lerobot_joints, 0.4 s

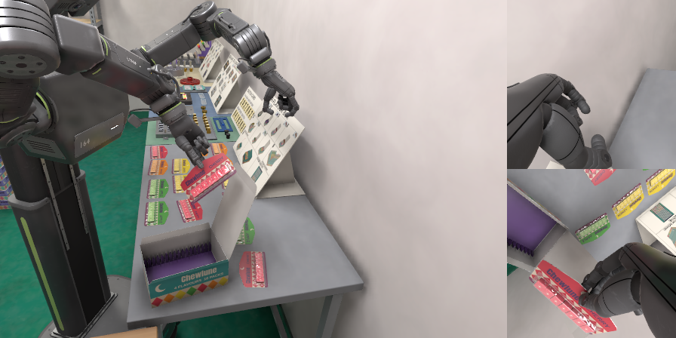R joints 133 24 -118 129 80 -63 -19, 449 -72 285, 73 -47 -49, -5 69 -72, 0, tips 13 35 104, 19 45 105, 4 43 105, -8 34 48, -18 35 43. L joints 131 36 -121 98 90 -62 61, 581 146 350, 0 -1 -100, -100 0 0, 18, tips 14 -18 90, 14 -61 91, 5 -36 62, -8 -33 55, -18 -33 50. Torso joints 744. Base. Camera 721 -669 643, -21 85 -49, 96 27 6
{"right_j1.pos": 133.4, "right_j2.pos": 24.4, "right_j3.pos": -118.5, "right_j4.pos": 128.8, "right_j5.pos": 80.4, "right_j6.pos": -63.2, "right_j7.pos": -19.1, "right_grip.pos": 0, "right_thumb_x.pos": 12.6, "right_thumb_y.pos": 34.9, "right_thumb_z.pos": 104.1, "right_index_x.pos": 19.0, "right_index_y.pos": 44.9, "right_index_z.pos": 104.9, "right_middle_x.pos": 4.2, "right_middle_y.pos": 43.3, "right_middle_z.pos": 104.7, "right_ring_x.pos": -8.2, "right_ring_y.pos": 34.3, "right_ring_z.pos": 47.7, "right_little_x.pos": -18.4, "right_little_y.pos": 34.9, "right_little_z.pos": 43.2, "left_j1.pos": 131.4, "left_j2.pos": 35.7, "left_j3.pos": -120.5, "left_j4.pos": 97.6, "left_j5.pos": 90.0, "left_j6.pos": -61.5, "left_j7.pos": 61.0, "left_grip.pos": 22, "left_thumb_x.pos": 13.8, "left_thumb_y.pos": -18.1, "left_thumb_z.pos": 90.3, "left_index_x.pos": 13.8, "left_index_y.pos": -60.9, "left_index_z.pos": 91.1, "left_middle_x.pos": 5.4, "left_middle_y.pos": -36.2, "left_middle_z.pos": 62.1, "left_ring_x.pos": -8.2, "left_ring_y.pos": -33.4, "left_ring_z.pos": 55.1, "left_little_x.pos": -17.7, "left_little_y.pos": -32.5, "left_little_z.pos": 50.3, "t1.pos": 744.0, "forward.pos": 0.0, "left.pos": 0.0, "turn_left.pos": 0.0}

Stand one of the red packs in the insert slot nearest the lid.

{"right_j1.pos": 125.2, "right_j2.pos": 36.2, "right_j3.pos": -118.3, "right_j4.pos": 127.5, "right_j5.pos": 77.1, "right_j6.pos": -55.9, "right_j7.pos": 4.3, "right_grip.pos": 0, "right_thumb_x.pos": 13.8, "right_thumb_y.pos": 47.3, "right_thumb_z.pos": 98.7, "right_index_x.pos": 17.9, "right_index_y.pos": 38.7, "right_index_z.pos": 102.5, "right_middle_x.pos": 4.2, "right_middle_y.pos": 37.2, "right_middle_z.pos": 101.7, "right_ring_x.pos": -9.1, "right_ring_y.pos": 35.9, "right_ring_z.pos": 47.2, "right_little_x.pos": -17.9, "right_little_y.pos": 34.1, "right_little_z.pos": 43.7, "left_j1.pos": 131.0, "left_j2.pos": 37.7, "left_j3.pos": -121.0, "left_j4.pos": 98.1, "left_j5.pos": 89.2, "left_j6.pos": -61.1, "left_j7.pos": 59.8, "left_grip.pos": 23, "left_thumb_x.pos": 13.9, "left_thumb_y.pos": -18.2, "left_thumb_z.pos": 90.2, "left_index_x.pos": 13.7, "left_index_y.pos": -61.0, "left_index_z.pos": 91.1, "left_middle_x.pos": 5.5, "left_middle_y.pos": -36.2, "left_middle_z.pos": 62.2, "left_ring_x.pos": -8.2, "left_ring_y.pos": -33.4, "left_ring_z.pos": 55.0, "left_little_x.pos": -17.4, "left_little_y.pos": -32.5, "left_little_z.pos": 50.5, "t1.pos": 744.0, "forward.pos": 0.2, "left.pos": 0.1, "turn_left.pos": 0.0}
